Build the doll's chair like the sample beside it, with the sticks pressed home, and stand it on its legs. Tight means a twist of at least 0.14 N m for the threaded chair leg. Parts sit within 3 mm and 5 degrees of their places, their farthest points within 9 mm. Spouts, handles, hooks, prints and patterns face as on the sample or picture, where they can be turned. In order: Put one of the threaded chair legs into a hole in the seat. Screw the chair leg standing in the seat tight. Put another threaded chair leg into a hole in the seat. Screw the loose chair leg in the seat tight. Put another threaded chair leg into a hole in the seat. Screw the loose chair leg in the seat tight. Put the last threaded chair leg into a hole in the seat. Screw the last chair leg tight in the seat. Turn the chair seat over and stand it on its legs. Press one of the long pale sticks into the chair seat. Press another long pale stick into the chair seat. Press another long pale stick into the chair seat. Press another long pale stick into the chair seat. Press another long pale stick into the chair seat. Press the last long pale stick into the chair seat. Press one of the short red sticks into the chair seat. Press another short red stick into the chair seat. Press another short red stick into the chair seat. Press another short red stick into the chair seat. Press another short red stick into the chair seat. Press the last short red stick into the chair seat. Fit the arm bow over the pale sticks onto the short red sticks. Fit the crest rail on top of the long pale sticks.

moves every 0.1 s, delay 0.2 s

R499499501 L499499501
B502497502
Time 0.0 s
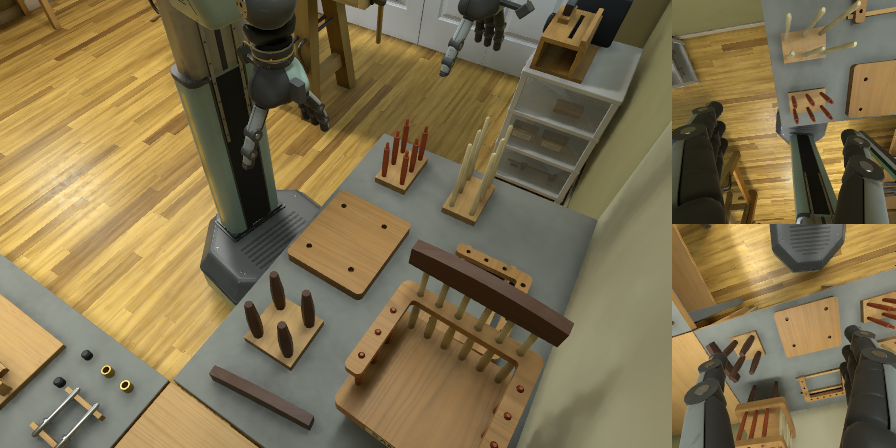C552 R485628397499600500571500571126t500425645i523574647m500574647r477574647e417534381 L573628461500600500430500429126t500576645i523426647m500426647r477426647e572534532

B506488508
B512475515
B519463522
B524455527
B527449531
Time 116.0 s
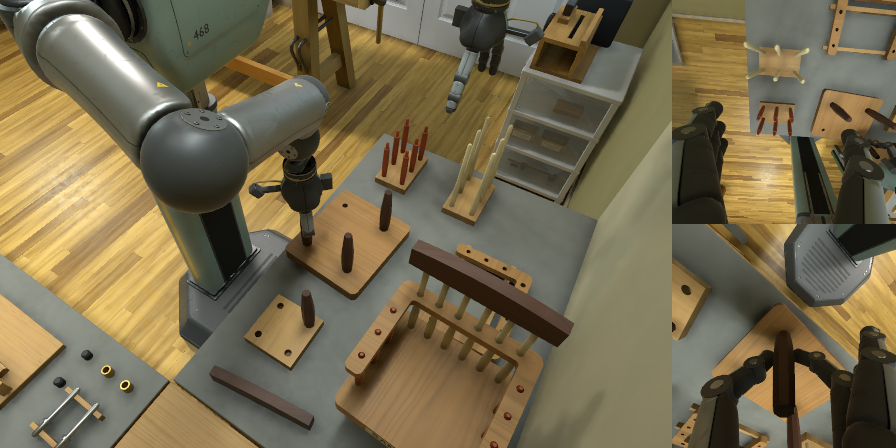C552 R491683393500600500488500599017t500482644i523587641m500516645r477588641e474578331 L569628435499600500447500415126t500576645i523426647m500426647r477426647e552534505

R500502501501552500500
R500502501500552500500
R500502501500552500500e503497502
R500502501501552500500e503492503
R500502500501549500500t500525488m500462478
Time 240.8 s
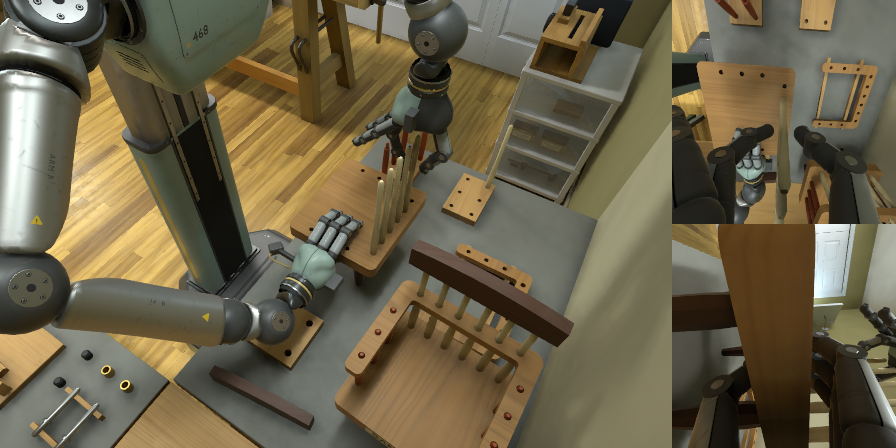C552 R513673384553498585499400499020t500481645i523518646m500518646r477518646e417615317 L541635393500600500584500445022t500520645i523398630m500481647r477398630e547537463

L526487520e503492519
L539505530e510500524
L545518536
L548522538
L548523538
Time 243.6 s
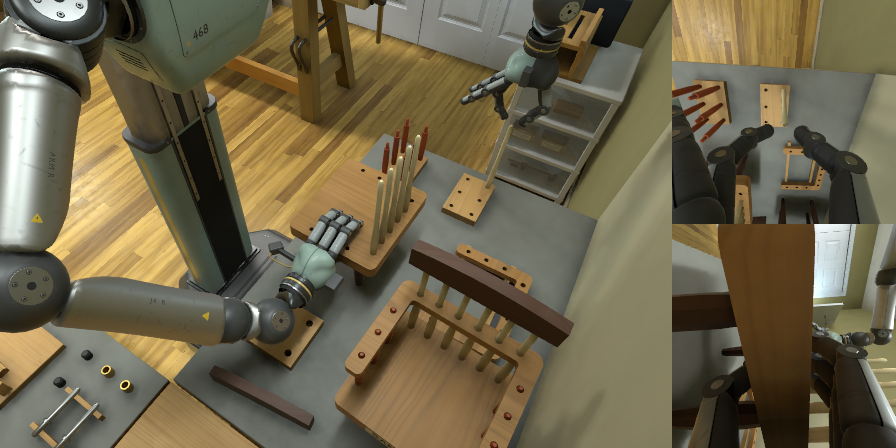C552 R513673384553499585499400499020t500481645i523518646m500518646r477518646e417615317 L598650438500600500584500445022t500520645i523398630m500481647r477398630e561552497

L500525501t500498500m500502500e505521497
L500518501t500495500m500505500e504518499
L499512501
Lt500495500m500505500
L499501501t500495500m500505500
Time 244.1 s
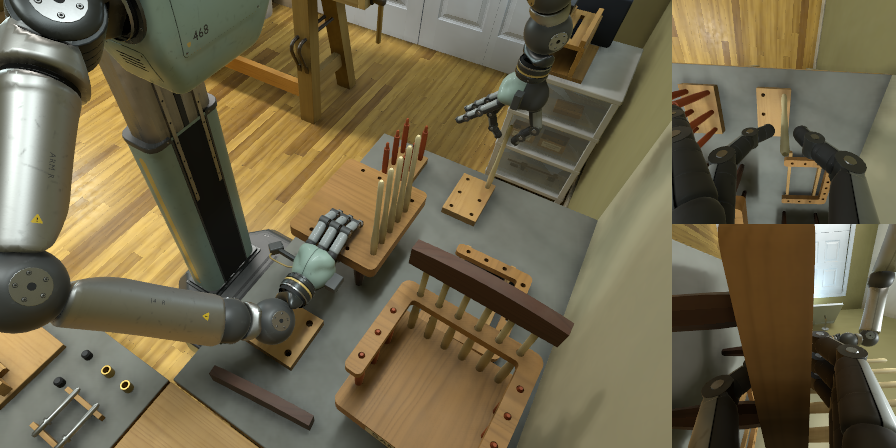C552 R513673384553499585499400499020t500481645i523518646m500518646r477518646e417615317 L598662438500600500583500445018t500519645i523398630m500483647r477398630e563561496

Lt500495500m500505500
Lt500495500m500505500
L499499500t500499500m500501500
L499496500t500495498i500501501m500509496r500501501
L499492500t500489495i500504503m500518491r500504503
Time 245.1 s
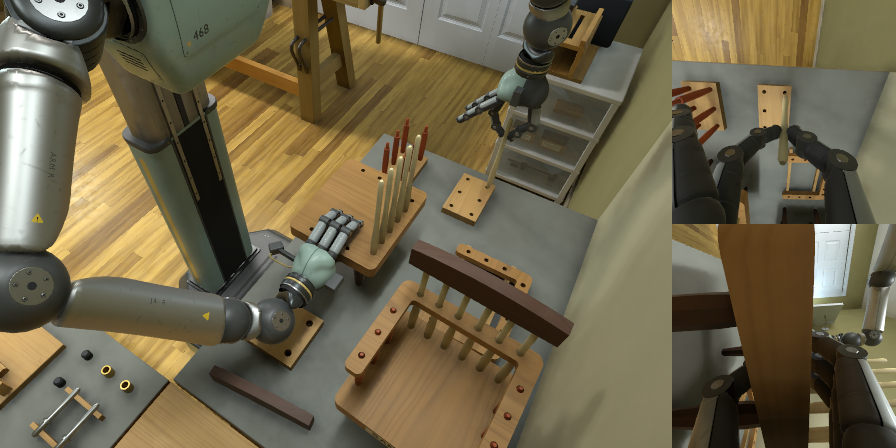C552 R513673384553499585499400499020t500481645i523518646m500518646r477518646e417615317 L596658436500600500583500444003t500511644i523403634m500491646r477403634e562558497

L455470472e492476483
L452470471500500501500i500504502r500504502e490473479
L452470471i500504503r500504503e489475478
L453471471i500505503r500505503e486474475
L453470471501500502500e484475474
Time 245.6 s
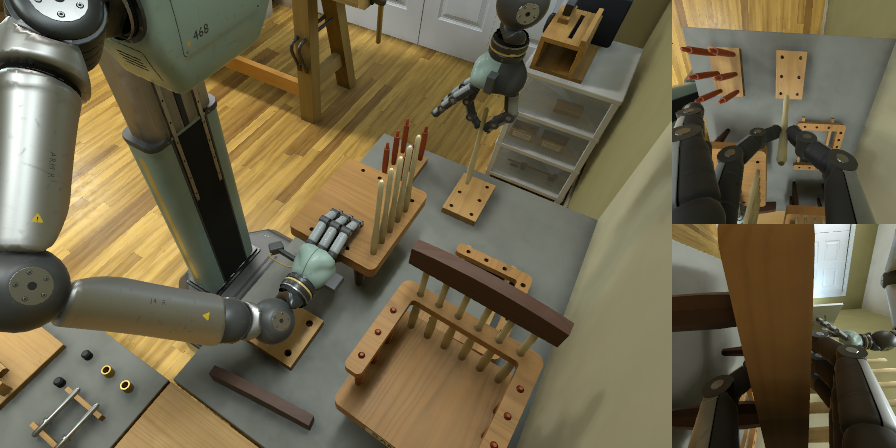C552 R513673384553499585499400499020t500481645i523518646m500518646r477518646e417615317 L578643425500600501583501444003t500511644i523410639m500490646r477410639e559547491

L453471472i500500499r500500499e483477473
L455473473i500501500r500501500e480476474
L462481477500500501500i500502501r500502501e483483478
L470490482i500505502r500505502e490493481
L482500490e497501488
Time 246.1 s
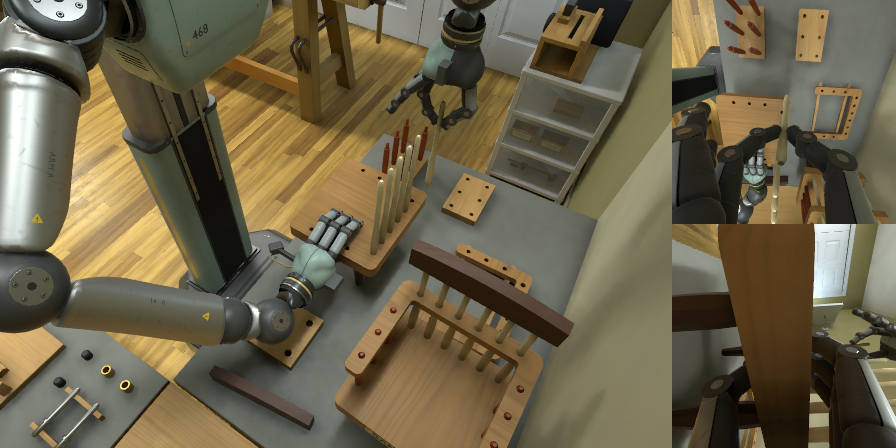C552 R513673384553498585499400499020t500481645i523518646m500518646r477518646e417615317 L550626407498600502583502445003t500511644i523416642m500490646r477416642e550533478

L492505496e500504493
L498504500i500503501r500503501
hold
hold
hold
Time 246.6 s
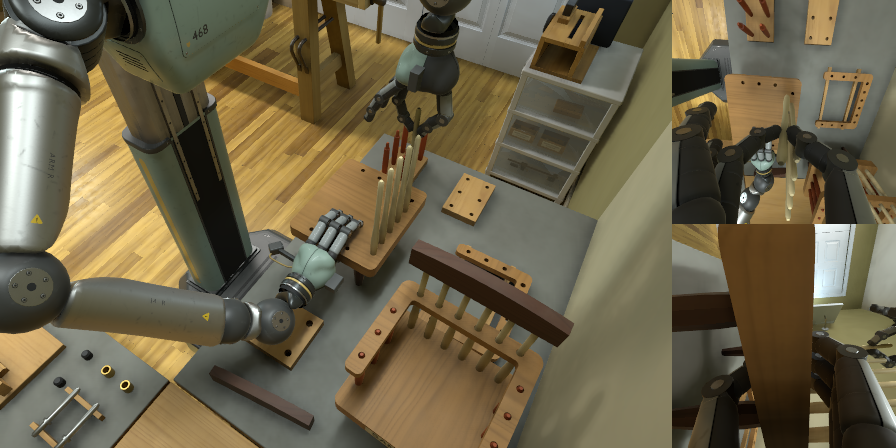C552 R513673384553499585499400499020t500481645i523518646m500518646r477518646e417615317 L541625401498600502583503445003t500511644i523421644m500490646r477421644e547531472

hold
L500500502
L501500502
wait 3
L505502499
L510505496
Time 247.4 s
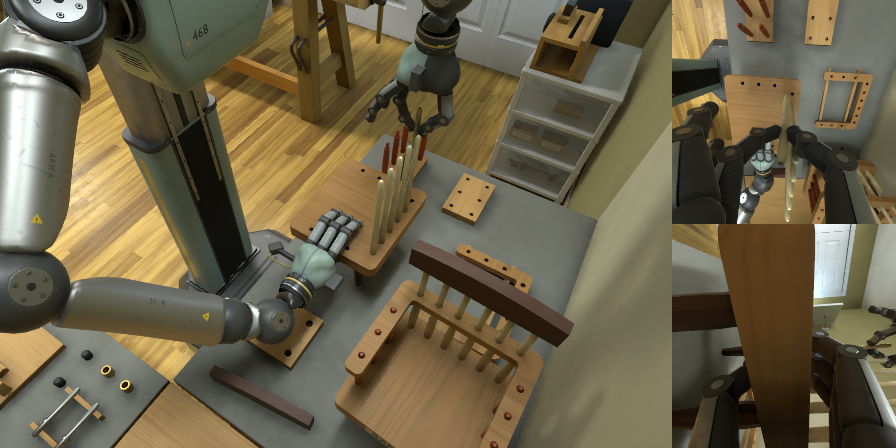C552 R513673384553499585499400499020t500481645i523518646m500518646r477518646e417615317 L541625401497600502583503445003t500511644i523423645m500490646r477423645e547532472

L508508497
L502510500
L500511501
L500510502
L500506502
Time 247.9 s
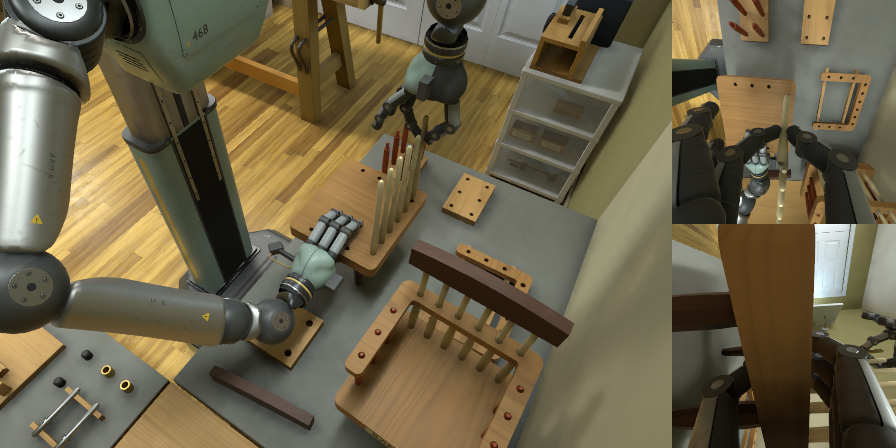C552 R513673384553498585499400499020t500481645i523518646m500518646r477518646e417615317 L544628400497600502583503445003t500511644i523423645m500490646r477423645e548534470

hold
hold
L499499501
hold
hold
L499499501
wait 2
L500500501
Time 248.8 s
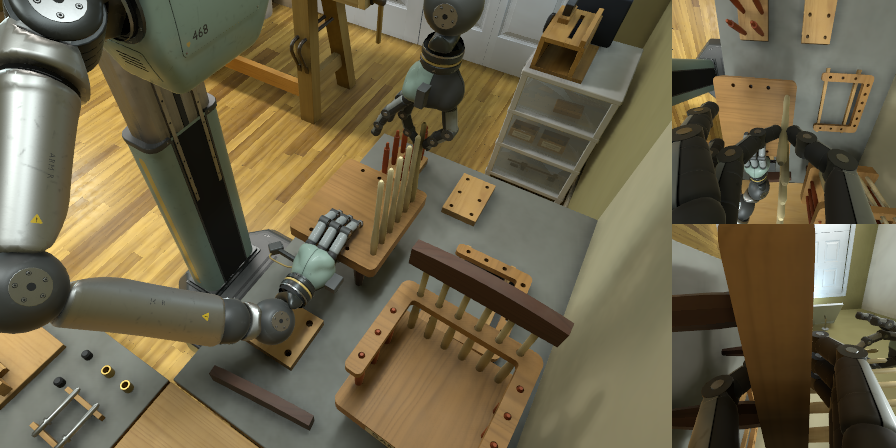C552 R513673384553499585499400499020t500481645i523518646m500518646r477518646e417615317 L544631400497600502583503445003t500511644i523423645m500490646r477423645e549535470

hold
Lt500493497m500511495
L500500501t500499500m500501500
L500502501t500501500m500499500
L500503502
L500504502t500501499m500500499
L500506502t500501500i500498499m500499500r500498499
L500509501499500500500t500505500i500497499m500495500r500497499
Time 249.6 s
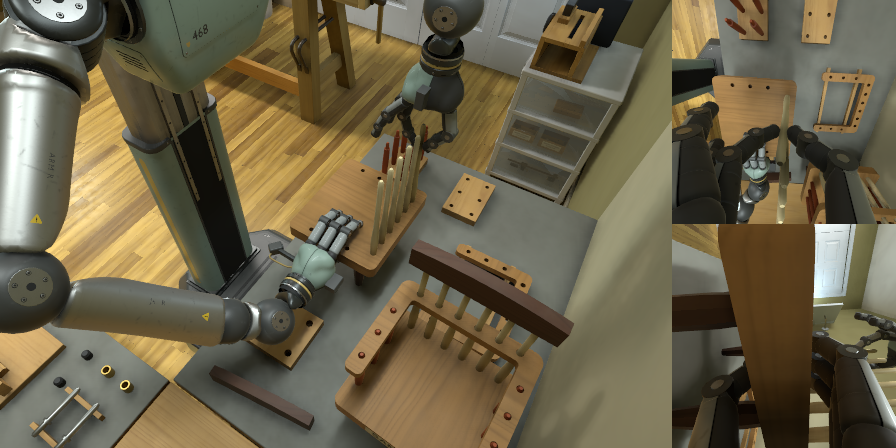C552 R513673384553499585499400499020t500481645i523518646m500518646r477518646e417615317 L544632400497600502583503445006t500512645i523423645m500488647r477423645e549536469

L500513501499500499500t500508500i500486493m500493500r500486493
L500517502499500498500i500483491r500483491
L501520501t500504500i500484490r500484490
L501521501499500499500i500490492r500490492
L501520501i500494495r500494495e503509495
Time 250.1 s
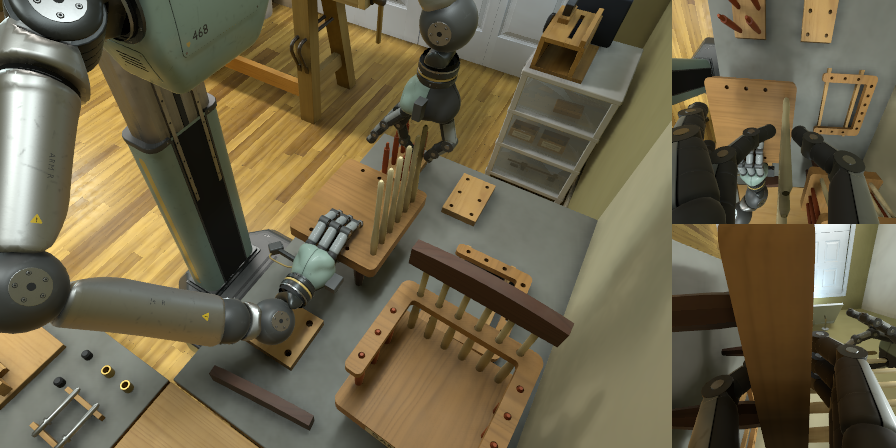C552 R513673384553499585499400499020t500481645i523518646m500518646r477518646e417615317 L544637400498600501583502445017t500518644i523414641m500483646r477414641e550539469

L500516502
L500512501
L501513502i500496496r500496496
L501515503
Rr500479491 Li500496497r500496497
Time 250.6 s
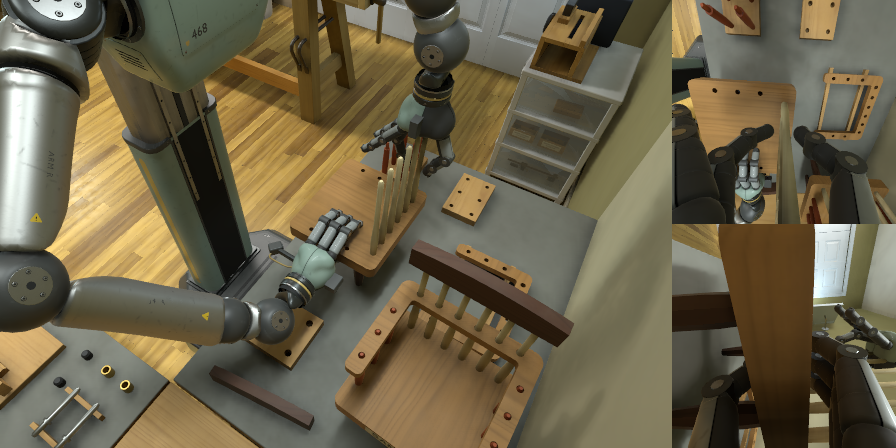C552 R513673384554499584499400499020t500481645i523518646m500518646r477517646e417615317 L544646399500600499583499445021t500520644i523401632m500481646r477401632e552543467

L500515503
hold
Li500499499r500499499
hold
Rt500514495i500489496m500490496r500489496 L500513504
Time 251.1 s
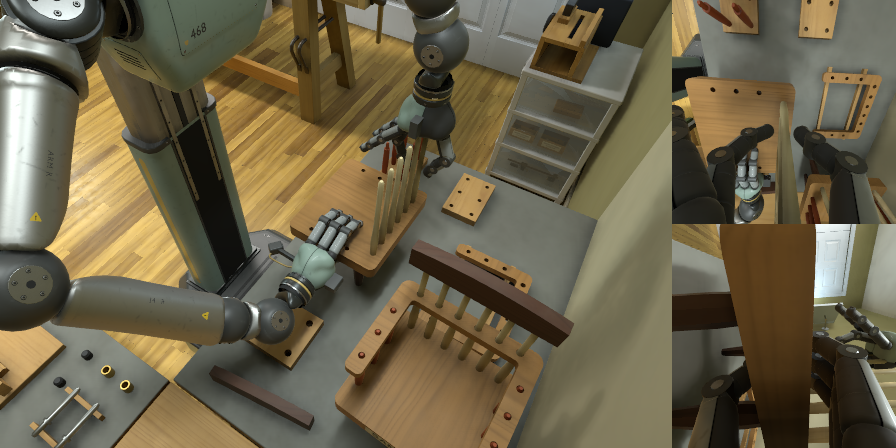C552 R513673384554499584499400499020t500481645i523518646m500518646r477517646e417615317 L545646399500600498583499445021t500520644i523398630m500481646r477398630e552543467

R498505501t500499500i500499500m500499500r500499500 L500510504
R498504501i500501500m500501500r500501500 L500502504
R498503501t500499500 L500490503
Rt500499500 L500474502
Rt500498500i500499499m500499499r500499499 L499458502
R496502499t500495500i500503499m500503499r500503499 L498450503t500503500m500498500
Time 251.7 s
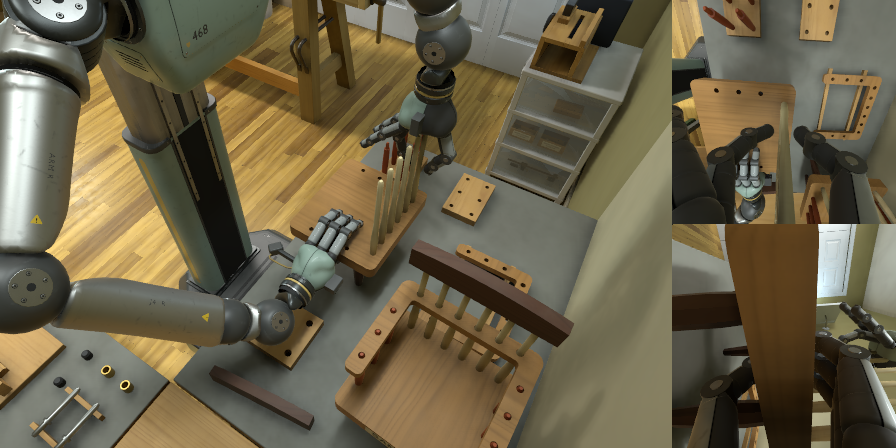C552 R513674384553499585499400499024t500479645i523522647m500522647r477521647e417615317 L545643399500600500583500445021t500520644i523397629m500481646r477397629e552542468

R493502493t500491500i500508500m500508500r500508500 L498448502e485472507
R487501484t500490500i500511500m500512500r500511500 L499454503500499500500
R482500474i500507500m500508500r500508500 L500465506500497500500e489481508
R479500468499499501500i500503500m500503500r500503500 L500485513500494501500e494486511
R478498467498499501500 L501511522500490500500e504499515
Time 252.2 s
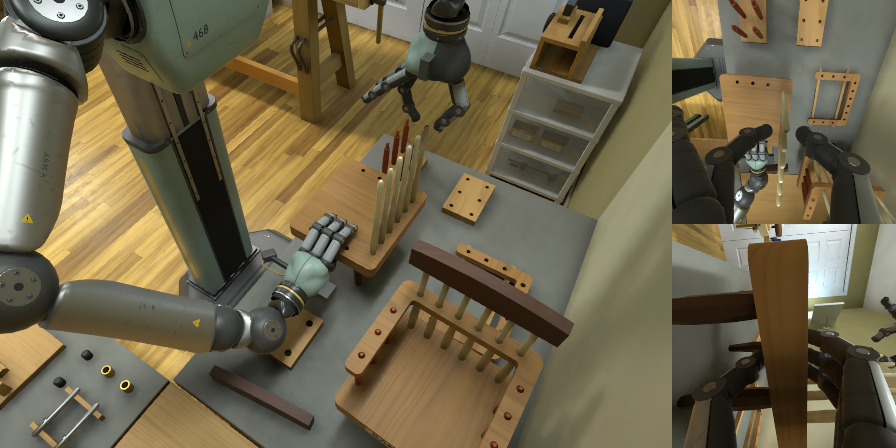C552 R509674379553500584500400499042t500471645i523530646m500530646r477530646e414614316 L545618400500600500584500446026t500523644i523397629m500479646r477397629e546529473

R479493469496500502500 L502531530500487500500e515514519
R480487470492500505500 L502545535500484501500
R483480474489499508500 L502549537500483500500
R484476475486500509500e480455493 L501551538500483500500
R484473476484500510500e477457497 L501551537500482500500
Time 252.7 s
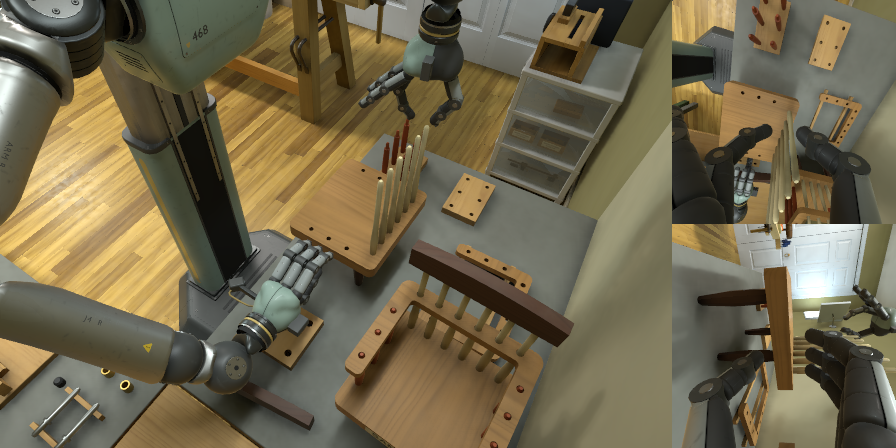C552 R498671361553510584506401509046t500468645i523532646m500532646r477531646e404603313 L545630414499600500594501466026t500523644i523397629m500479646r477397629e550531483

R484473477484499510500e475468502 L501551537500482500500
R484473477484499510500 L501549535500484500500
R485473477484499511500 L501546534500485500500
R485473477484499511500 L501538528500487499500
R486472478484499510500 L501526520500491499500
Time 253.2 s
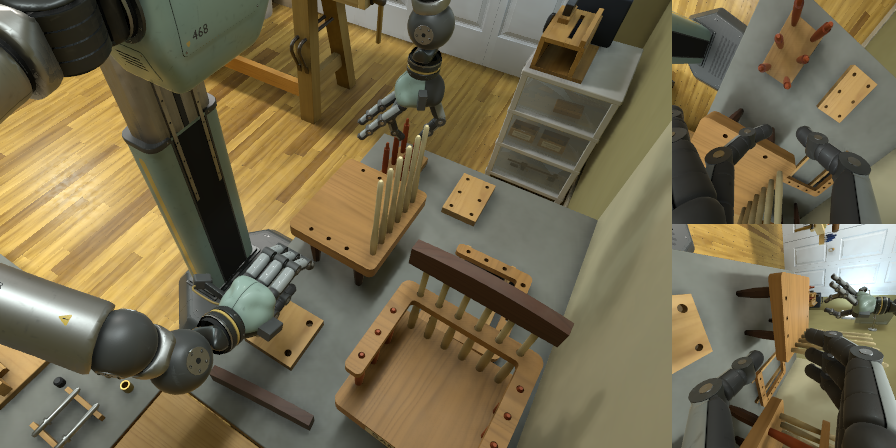C552 R490659348549540577521408534046t500468645i523532646m500532646r477531646e389583313 L546656431499600500600501496026t500523644i523397629m500479646r477397629e559548495

R486473479485499510500 L500514512500495500500
R486475479485500510500
R489479482487500508500 L500500501
R493485488491499506500
R497491494495499504500
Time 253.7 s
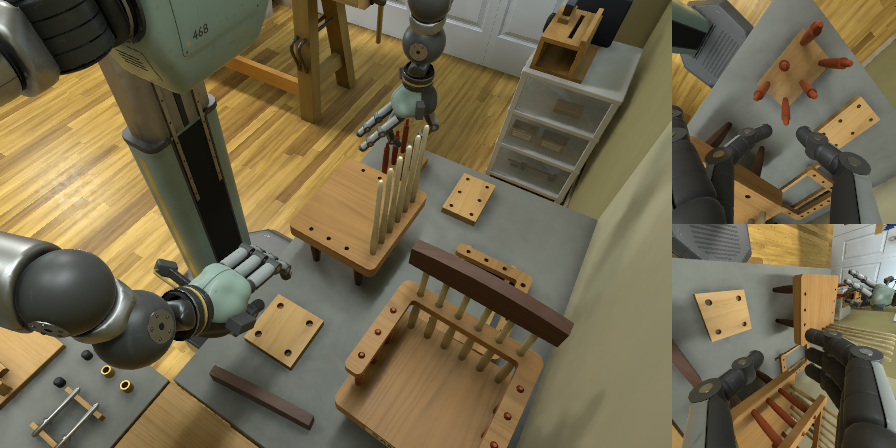C552 R481644334538571559538430560046t500468645i523532646m500532646r477531646e382577315 L546668440500600500599500511026t500523644i523397629m500479646r477397629e562557501

R499496499
hold
hold
hold
hold
hold
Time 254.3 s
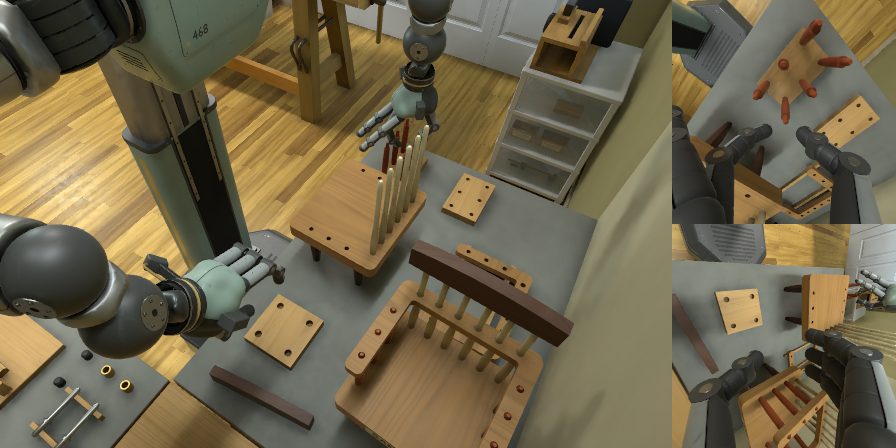C552 R479641331534576555541435565046t500468645i523532646m500532646r477531646e383576315 L546668440500600500599500511026t500523644i523397629m500479646r477397629e562557501

R501500502
hold
R500499502
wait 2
L500503501
L500508501e503513501
L500513502e504521501
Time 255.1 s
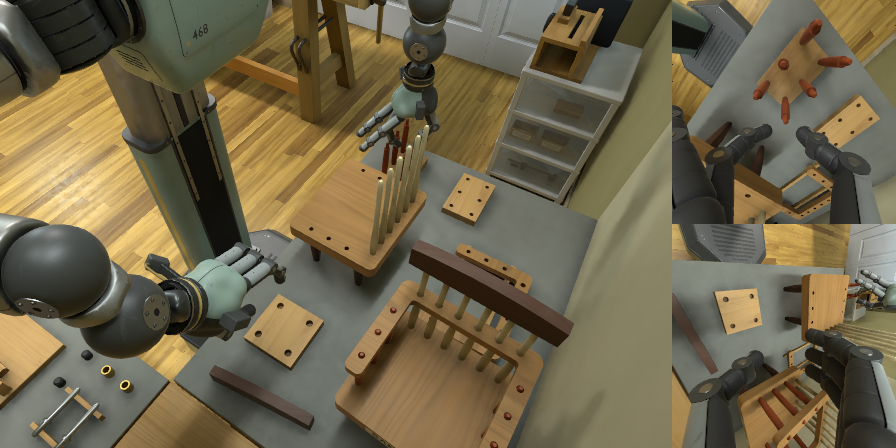C552 R480642332534576555541435565046t500468645i523532646m500532646r477531646e383576315 L546668440500600500599500511026t500523644i523397629m500479646r477397629e562557501

L500518503
L501520502
L500519501499499499500t500499500m500501500
L500514501t500496500m500504500
L500508501
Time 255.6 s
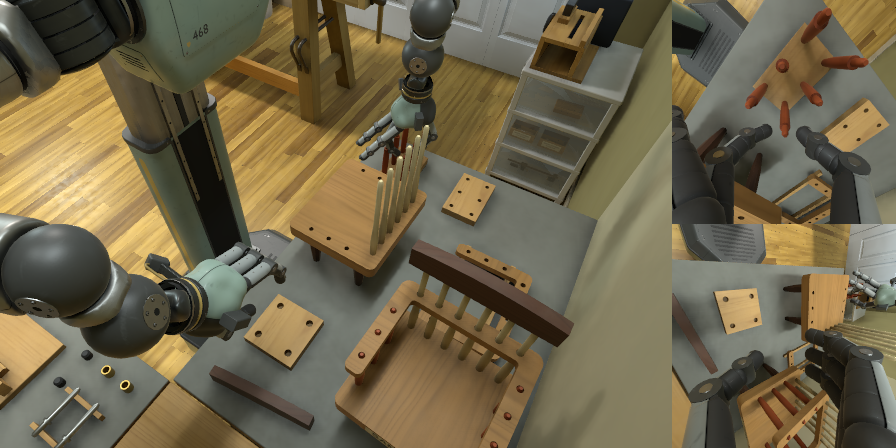C552 R480642332534576555541435565046t500468645i523532646m500532646r477531646e383576315 L546675440499600500599501511026t500523644i523397629m500479646r477397629e563565500

L499504502t500496500m500504500
Lt500496500m500504500
Lt500496500m500504500
Lt500496500m500504500
Lt500496500m500504500
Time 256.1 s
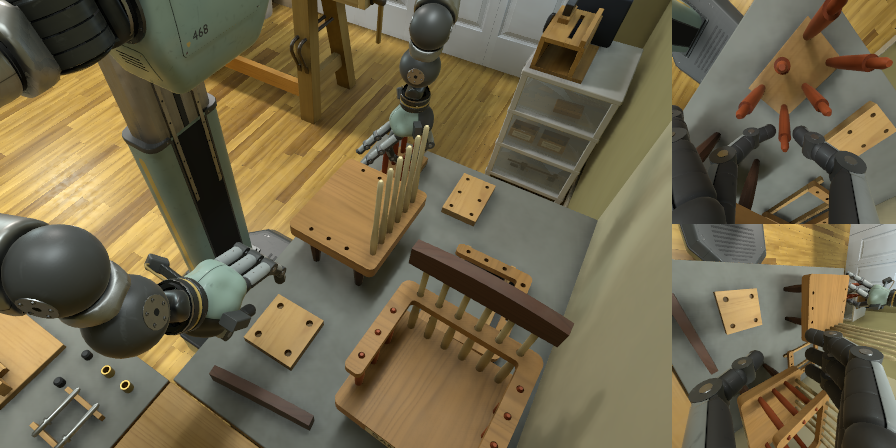C552 R480642332534576555541435565046t500468645i523532646m500532646r477531646e383576315 L547681440500600499599500512017t500519644i523397629m500484646r477397629e564568500

Lt500496500m500505500
Lt500498499m500505498
L500500501t500493497i500505504m500513494r500505504
Lt500488494i500506505m500521489r500506505
Lt500487494i500506505r500506505
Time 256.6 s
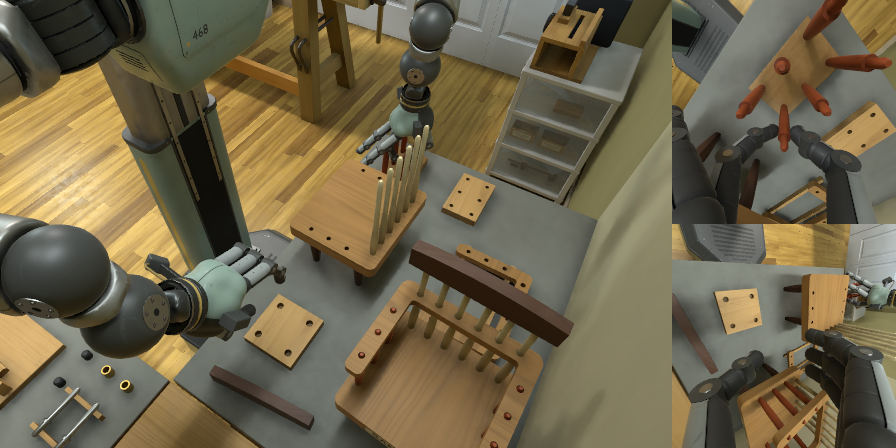C552 R479642332534576555541435565046t500468645i523532646m500532646r477531646e383576315 L547680440500600499599500512010t500515645i523397629m500487647r477397629e564568500

Lt500486494i500506505m500521490r500506505
Li500506505r500506505
Li500507505r500507505
Li500507504r500507504
L500499501
